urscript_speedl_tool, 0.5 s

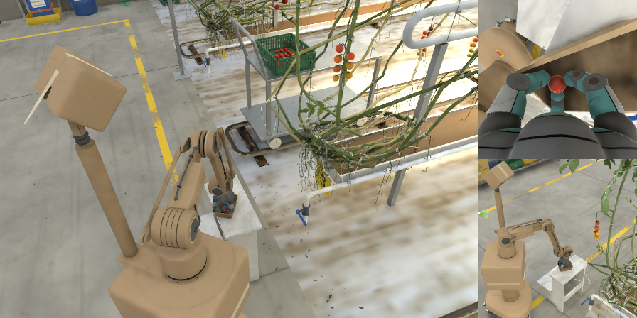R -151 1339 1198, -9 96 -25, 95 16 28, 28, tips 0 -24 119, 21 12 119, -21 12 119. Camera 1874, -4 65 76, 100 6 0

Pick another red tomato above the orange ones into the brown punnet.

speedl(in_tool([-0.018, -0.014, -0.080, 0.00, 0.00, 0.00]), a=5)
rq_move(195)
set_thumb([0.000, -0.004, 0.000])
set_index([0.005, 0.004, 0.003])
set_middle([-0.003, 0.003, 0.002])
